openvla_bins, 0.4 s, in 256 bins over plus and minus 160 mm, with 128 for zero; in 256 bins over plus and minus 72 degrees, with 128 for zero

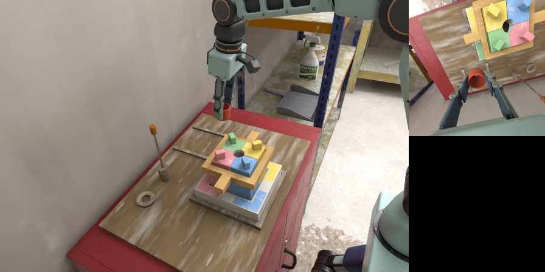R 53 -82 839, -2 72 69, -50 59 -63, 43. Base. Camera 669, -9 -77 -64

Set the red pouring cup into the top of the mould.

139 145 59 128 127 127 70 128 128 128
